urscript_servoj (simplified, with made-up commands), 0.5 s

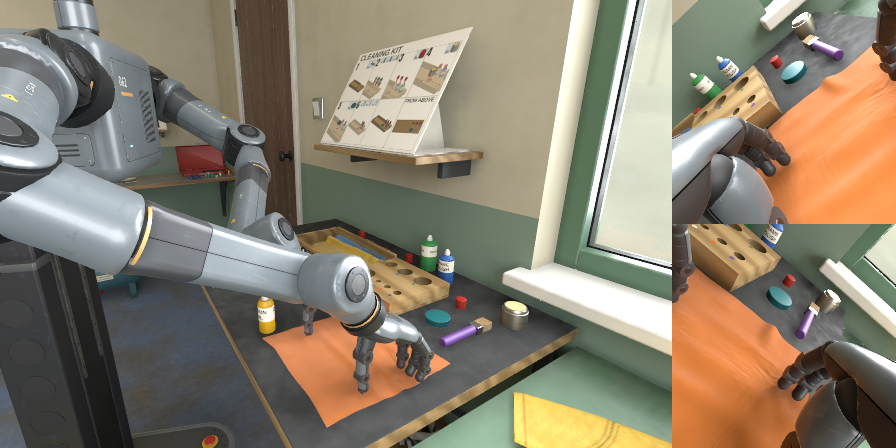R joints 18 73 -52 100 52 -26 21, 540 -352 19, -1 0 -100, 93 36 -2, 70, tips 16 4 124, 28 90 125, 6 90 125, -16 90 121. L joints 68 -6 -101 68 37 -83 126, 475 -185 20, 0 0 -100, -93 -36 0, 71, tips 17 -3 124, 28 -90 125, 6 -91 124, -16 -90 121. Torso joints 728. Camera 375 -814 417, 18 94 -29, 98 -19 -1
right: servoj([0.3149, 1.2674, -0.9071, 1.7437, 0.9013, -0.4543, 0.3694])
right: rq_move(69)
right: set_thumb([0.016, 0.004, 0.124])
right: set_index([0.028, 0.090, 0.125])
right: set_middle([0.006, 0.090, 0.125])
right: set_ring([-0.016, 0.090, 0.121])
left: servoj([1.1841, -0.1031, -1.7669, 1.1943, 0.6507, -1.4553, 2.2056])
left: rq_move(66)
left: set_thumb([0.017, -0.003, 0.124])
left: set_index([0.028, -0.090, 0.125])
left: set_middle([0.006, -0.091, 0.124])
left: set_ring([-0.016, -0.090, 0.121])
set_torso([0.728])

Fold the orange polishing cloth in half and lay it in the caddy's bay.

right: servoj([0.3170, 1.2519, -0.9141, 1.7236, 0.9013, -0.4470, 0.3605])
right: rq_move(68)
right: set_thumb([0.017, 0.003, 0.124])
right: set_middle([0.006, 0.091, 0.125])
right: set_ring([-0.017, 0.091, 0.121])
left: servoj([1.1743, -0.1158, -1.7760, 1.1670, 0.6481, -1.4408, 2.2026])
left: set_index([0.027, -0.091, 0.125])
left: set_middle([0.006, -0.090, 0.125])
left: set_ring([-0.017, -0.090, 0.121])
